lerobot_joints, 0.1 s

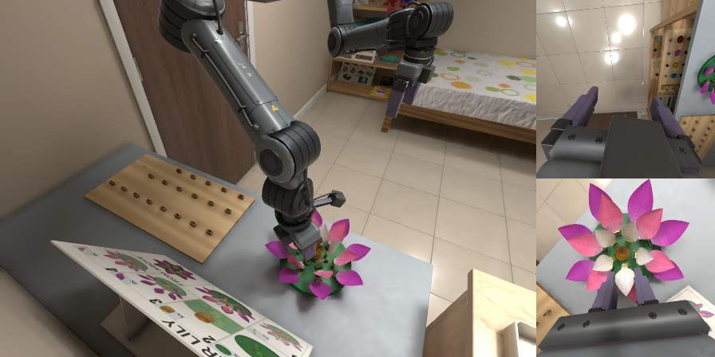R joints 66 47 -100 49 -53 18 -157, 535 -454 905, 7 23 -97, 96 -29 -1, 31. L joints 24 -13 -25 88 -3 -115 30, 501 -4 1070, 0 0 -100, 0 -100 0, 94. Torso joints 596. Base. Camera 720 -744 1421, -53 52 -67, 71 70 -2
{"right_j1.pos": 65.9, "right_j2.pos": 46.8, "right_j3.pos": -99.8, "right_j4.pos": 48.5, "right_j5.pos": -53.3, "right_j6.pos": 18.2, "right_j7.pos": -157.2, "right_grip.pos": 33, "left_j1.pos": 24.3, "left_j2.pos": -13.3, "left_j3.pos": -24.6, "left_j4.pos": 87.8, "left_j5.pos": -2.7, "left_j6.pos": -115.2, "left_j7.pos": 30.1, "left_grip.pos": 100, "t1.pos": 596.4, "forward.pos": 0.0, "left.pos": 0.0, "turn_left.pos": 0.0}

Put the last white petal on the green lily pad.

{"right_j1.pos": 65.9, "right_j2.pos": 46.6, "right_j3.pos": -99.9, "right_j4.pos": 48.5, "right_j5.pos": -53.3, "right_j6.pos": 17.9, "right_j7.pos": -157.1, "right_grip.pos": 31, "left_j1.pos": 24.3, "left_j2.pos": -13.3, "left_j3.pos": -24.6, "left_j4.pos": 87.8, "left_j5.pos": -2.7, "left_j6.pos": -115.2, "left_j7.pos": 30.1, "left_grip.pos": 100, "t1.pos": 596.3, "forward.pos": 0.0, "left.pos": 0.0, "turn_left.pos": 0.0}
